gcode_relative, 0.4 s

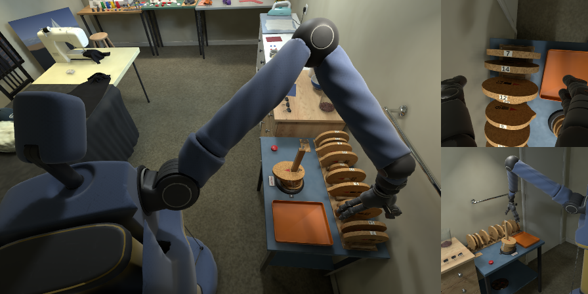R -76 -964 193, -10 -14 -98, 26 95 -17, 152, tips 0 -104 169, 15 103 170, -15 103 171. Base. Camera -282 -339 1060, 63 -9 -77, -20 -98 -5

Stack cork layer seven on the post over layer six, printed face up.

G91 G1 X-47.4 Y3.3 Z-6.0 A-1.0 B-2.4 C0.2 S152.3
